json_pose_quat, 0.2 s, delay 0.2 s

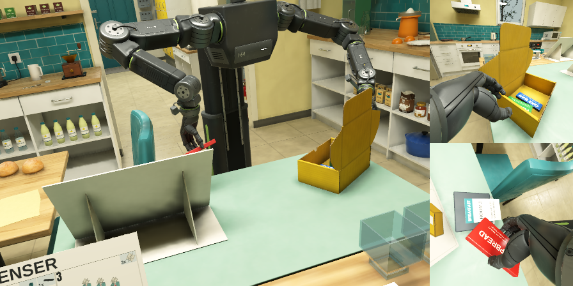R 257 -395 171, 50 10 -86, -86 -8 -51, 52, tips 12 9 105, 18 74 105, 3 74 105, -11 74 102, -23 70 91. L 467 175 153, -12 -68 -73, -94 32 -13, 27, tips 13 -20 104, 17 -59 105, 3 -60 105, -11 -59 102, -23 -62 91. Base. Camera 1196 -939 636, -77 51 -39, 58 80 -11
{"right": {"position": [0.257, -0.395, 0.171], "rotation": [0.213, -0.718, 0.644, -0.158], "gripper": 0.052, "thumb": [0.012, 0.009, 0.105], "index": [0.018, 0.074, 0.105], "middle": [0.003, 0.074, 0.105], "ring": [-0.011, 0.074, 0.102], "little": [-0.023, 0.070, 0.091]}, "left": {"position": [0.467, 0.175, 0.153], "rotation": [0.260, 0.522, -0.768, 0.264], "gripper": 0.027, "thumb": [0.013, -0.020, 0.104], "index": [0.017, -0.059, 0.105], "middle": [0.003, -0.060, 0.105], "ring": [-0.011, -0.059, 0.102], "little": [-0.023, -0.062, 0.091]}, "base": [0.000, 0.000, 0.000]}

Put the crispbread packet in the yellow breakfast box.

{"right": {"position": [0.313, -0.282, 0.170], "rotation": [0.226, -0.621, 0.743, -0.106], "gripper": 0.037, "thumb": [0.014, 0.033, 0.101], "index": [0.018, 0.060, 0.104], "middle": [0.003, 0.066, 0.104], "ring": [-0.010, 0.070, 0.102], "little": [-0.023, 0.071, 0.091]}, "left": {"position": [0.504, 0.202, 0.172], "rotation": [0.339, 0.658, -0.580, 0.342], "thumb": [0.012, -0.019, 0.104], "middle": [0.003, -0.059, 0.105], "ring": [-0.010, -0.060, 0.102], "little": [-0.024, -0.061, 0.092]}}
